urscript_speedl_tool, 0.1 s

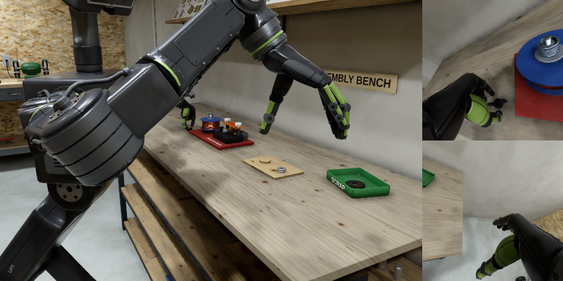R 146 142 565, 0 100 0, 99 0 -13, 96, tips 15 -12 123, 21 106 124, 4 106 125, -13 107 122, -28 104 102. L -115 405 1707, 0 100 0, -56 0 -83, 23, tips 15 -20 125, 15 -73 126, 6 -44 74, -10 -40 66, -21 -40 59. Base. Camera 435, 0 27 96, 100 1 0

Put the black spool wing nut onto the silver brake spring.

speedl(in_tool([0.000, 0.000, 0.000, 0.00, 0.00, 0.00]), a=5) # right
rq_move(0) # right
set_thumb([0.000, 0.000, 0.000]) # right
set_index([0.000, 0.000, 0.000]) # right
set_middle([0.000, 0.000, 0.000]) # right
set_ring([0.000, 0.000, 0.000]) # right
set_little([0.000, 0.000, 0.000]) # right
speedl(in_tool([0.002, 0.001, 0.032, 0.00, 0.00, 0.00]), a=5) # left
rq_move(213) # left
set_thumb([0.000, -0.015, 0.000]) # left
set_index([0.000, 0.024, 0.000]) # left
set_middle([0.000, 0.000, 0.000]) # left
set_ring([0.000, 0.000, 0.000]) # left
set_little([0.000, 0.000, 0.000]) # left
set_base([0.000, 0.000, 0.00])
